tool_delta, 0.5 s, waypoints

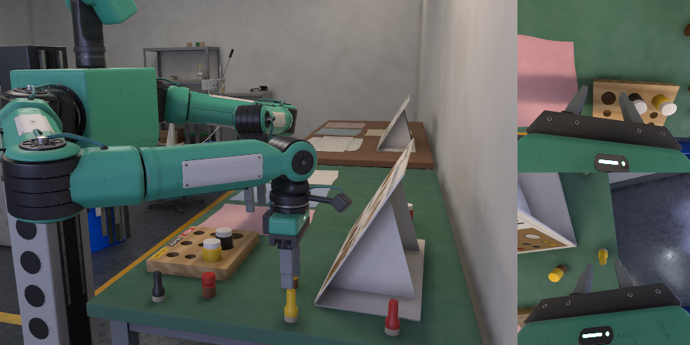R 50 362 788, 1 100 0, -28 0 -96, 40. L -12 339 1157, 4 100 -2, -40 -1 -92, 61. Base. Camera 1250, 0 22 98, 100 2 0

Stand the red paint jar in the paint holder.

R500500500500500500500 L545389499500506514503 B500500500
